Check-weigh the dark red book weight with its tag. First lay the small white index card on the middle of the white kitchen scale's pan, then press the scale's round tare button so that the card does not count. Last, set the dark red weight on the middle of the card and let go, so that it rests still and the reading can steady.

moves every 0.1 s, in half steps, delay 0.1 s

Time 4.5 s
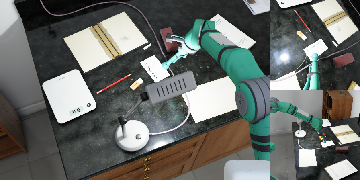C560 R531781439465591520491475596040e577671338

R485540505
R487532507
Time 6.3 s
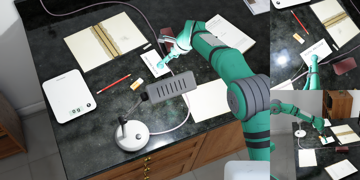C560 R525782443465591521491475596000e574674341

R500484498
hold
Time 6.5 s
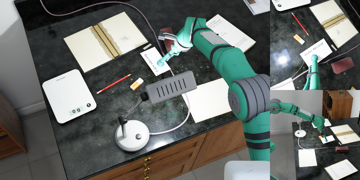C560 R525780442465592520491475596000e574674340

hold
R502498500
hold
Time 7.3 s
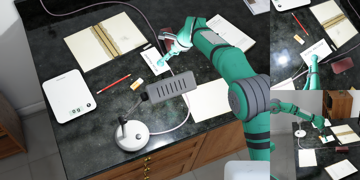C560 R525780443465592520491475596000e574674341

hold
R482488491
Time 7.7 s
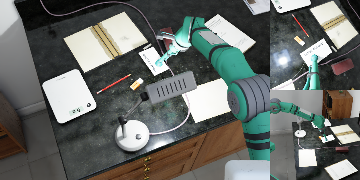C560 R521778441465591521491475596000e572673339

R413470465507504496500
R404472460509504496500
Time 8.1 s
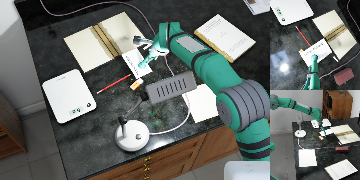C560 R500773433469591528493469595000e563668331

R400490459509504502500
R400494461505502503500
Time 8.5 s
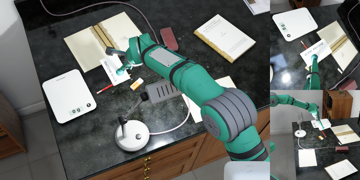C560 R478772425468589532495465594000e553669326

R398506459494500501500
R399512463491500498500
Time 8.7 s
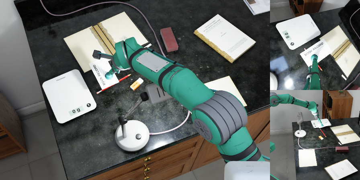C560 R466773420469590530496467594000e547673326

R403514465489500496500
R416520470489500496500
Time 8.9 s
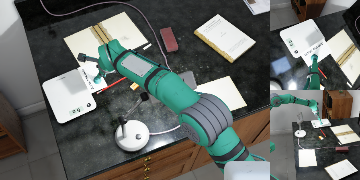C560 R458774417470592527496470595000e544675327

R428522476491502496500
R435522481493502495500
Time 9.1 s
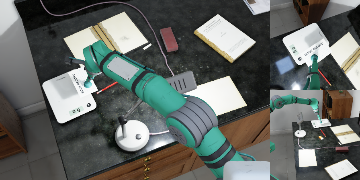C560 R447777414473594522495475597000e534686329

R444524487495500497500
R453526491497500496500
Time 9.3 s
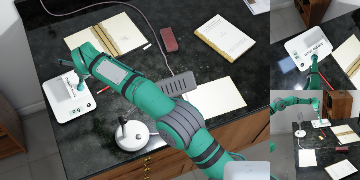C560 R441779412475595521495477597000e531690330

R458524492498500498500
R466526495498500498500
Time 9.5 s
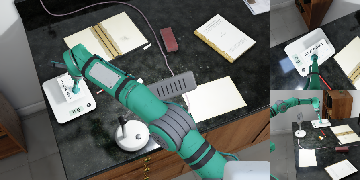C560 R435783411477595519495479598000e524701332

R478526500
R488522502
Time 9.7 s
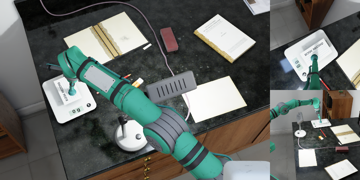C560 R432787411478596518495480598000e522707333

R496516501
R500508500
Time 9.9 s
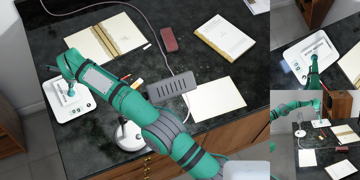C560 R432789411477596519495480598000e521709333

hold
hold
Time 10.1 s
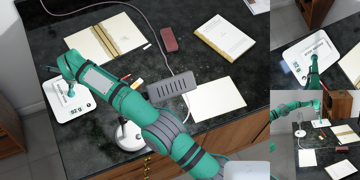C560 R432789411477596519495480598000e521709333

R502500500500500500530
hold
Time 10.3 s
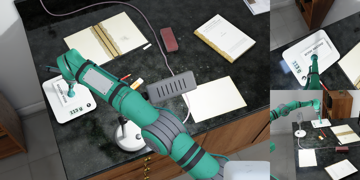C560 R432789411477596518495480598000e521709333

hold
hold
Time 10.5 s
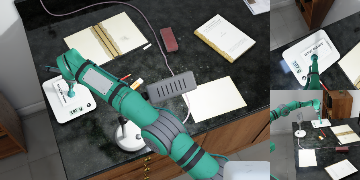C560 R432789411478596518495480598040e521710333

hold
hold
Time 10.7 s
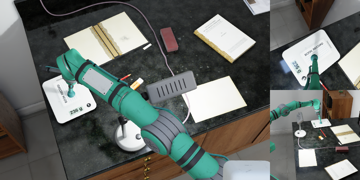C560 R432789411478596518495480598040e521709333

hold
hold
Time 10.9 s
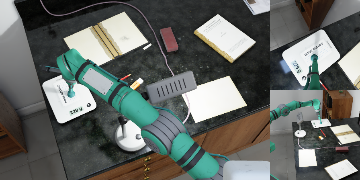C560 R432789411478596518495480598040e521709333

R502480500
R505464497
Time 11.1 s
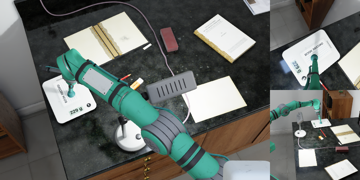C560 R432788411478596518495480598040e521709333

R513464493503500504500
R522474485505502505500
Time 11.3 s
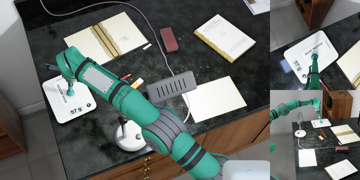C560 R433785411477595519495479598040e523704332

R525476483506502507500
R525480483505500505500
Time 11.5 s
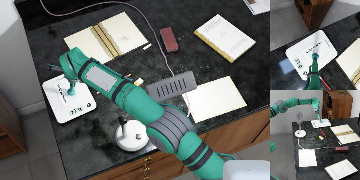C560 R435782409474594522496477597040e526694329

R529484482505500505500
R540492474505500505500
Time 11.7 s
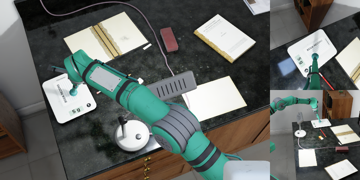C560 R438781407472593523497475597040e530688326

R552498465505502505500
R552504465505502503500
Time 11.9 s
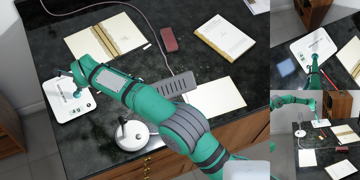C560 R444781403470592526498472596040e534680322

R540516474
R525528485500500500500
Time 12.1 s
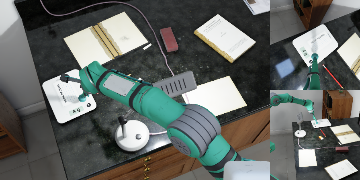C560 R447782401470591527498471596040e536677320

R511528494
R504522497
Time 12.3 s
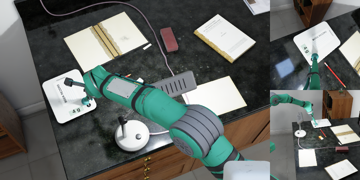C560 R449786400470591527498471596040e538676320

R502520500
R502518500
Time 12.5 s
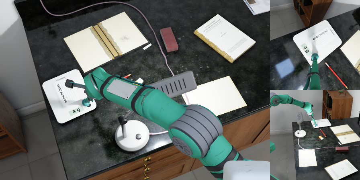C560 R449788400470591527498471596040e537677320

R504512499
R504506497
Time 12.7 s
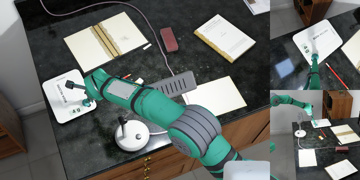C560 R449789400470591527498471596040e537677320

Re495484503
Re495484503
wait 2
R504484499
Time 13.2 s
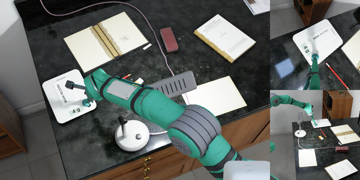C560 R449789400470591527498471596040e537677320

R509464502
R529452523502502500500
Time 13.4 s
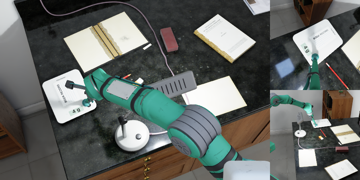C560 R449787400470592527498471596040e538676320

R553452542504504499500
R568454554504504501500
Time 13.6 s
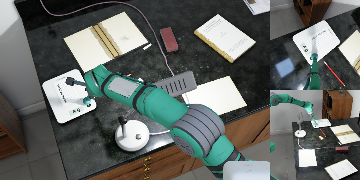C560 R453782403471591528499470596040e541673320

R575458556504504501500
R577464560504504499500
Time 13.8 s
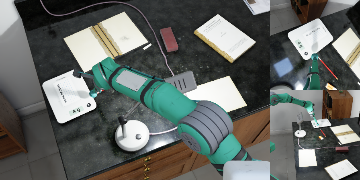C560 R461777409470591530501469595040e546671321

R577468560504506499500
R580472561504506499500
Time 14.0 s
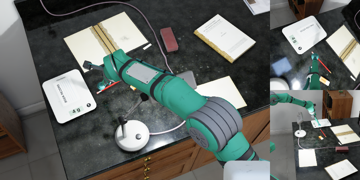C560 R470774416471590532502468595040e550669323

R582476561504506499500
R582478561504508497500
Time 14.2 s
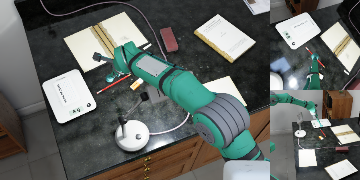C560 R478771423472590533504466594040e554668324

R580480561504508497500
R580482561504506497500
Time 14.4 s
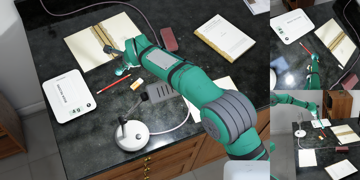C560 R487769429473590535507465594040e557668326

R582484561504506497500
R582488561504508497500
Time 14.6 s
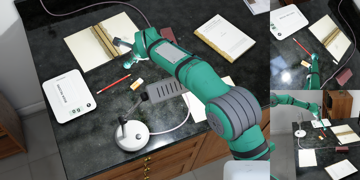C560 R496767436475590537509464593040e561668329

R580492563502508498500
R580492563500506498500
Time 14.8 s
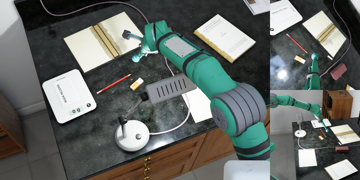C560 R505767443477589538511464592040e564669332

R580494563500506498500
R580498563498506498500
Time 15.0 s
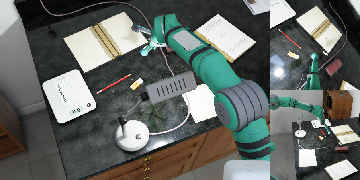C560 R512766449477590538512464592040e565671334

R579500566498506498500
R577506568498504500500
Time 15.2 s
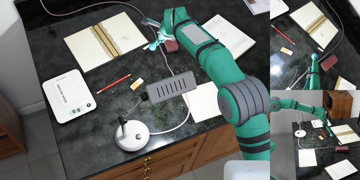C560 R523766458479590537515465593040e569676342

R573512567498504500500
R566518566498504500500
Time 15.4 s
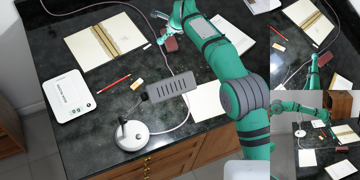C560 R531767466479591536516467593040e572682348

R557522560498504500500
R540522545
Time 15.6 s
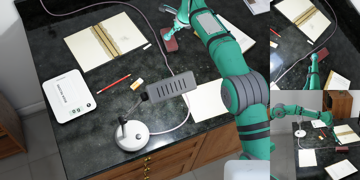C560 R536769471480591535517468593040e574685351

R522514526
R508504511
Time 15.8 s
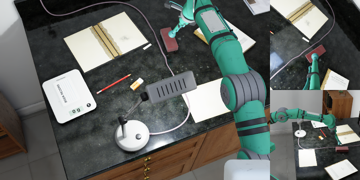C560 R541773477480592535518469593040e576694357

R502498502
hold
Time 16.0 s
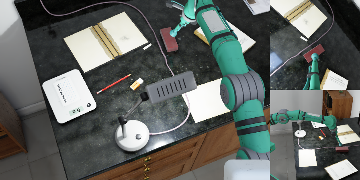C560 R542773478480591535518468593040e576694357

hold
hold
hold
